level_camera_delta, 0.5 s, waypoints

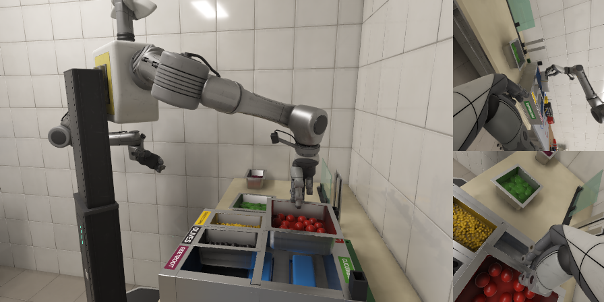R 197 310 746, -9 91 -40, 19 41 89, 0, tips 16 38 134, 27 52 134, 6 55 134, -11 47 60. L -333 275 1165, 3 -24 -97, -90 -43 8, 104, tips 9 10 133, 25 -112 135, 6 -113 135, -11 -113 131. Base. Camera 490, 0 21 98, 100 1 0

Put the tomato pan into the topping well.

R500518502494502499500t504531486i494486493m500491495r500500500 L500500500t500500500i500500500m500500500 B500500500
